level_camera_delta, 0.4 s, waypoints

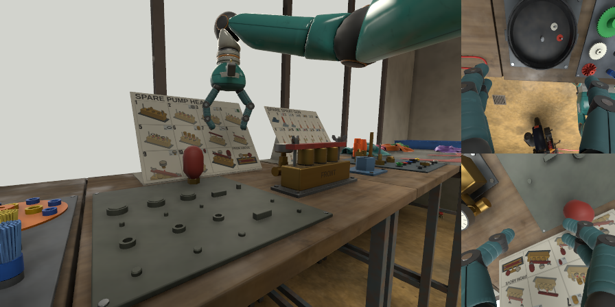R -7 -25 522, -1 100 0, -99 -1 -16, 66, tips 0 -42 145, 12 41 146, -12 41 146. L -577 -61 -107, 0 100 0, 82 0 57, 126, tips 0 75 145, 12 -74 147, -12 -74 147. Base. Head -34 6. Camera 130, 0 10 99, 100 0 0

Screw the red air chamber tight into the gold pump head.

R464501497500415500501t500500500m500500500 L500499501500500500500 B500500500 E502501
